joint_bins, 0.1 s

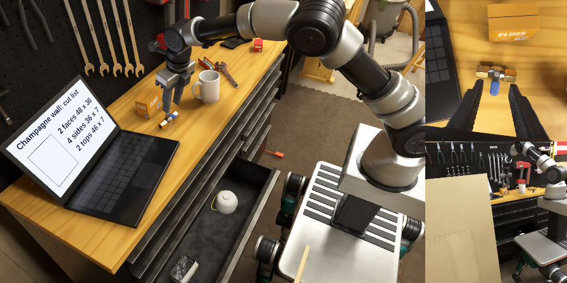R joints 70 45 -24 71 18 52 3, 78 -672 1074, -3 -25 -97, -99 13 0, 42. Torso joints 283. Camera 710 -172 1699, -62 -34 -71, -47 88 0

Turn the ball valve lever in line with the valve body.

128 129 129 132 129 122 127 78 128
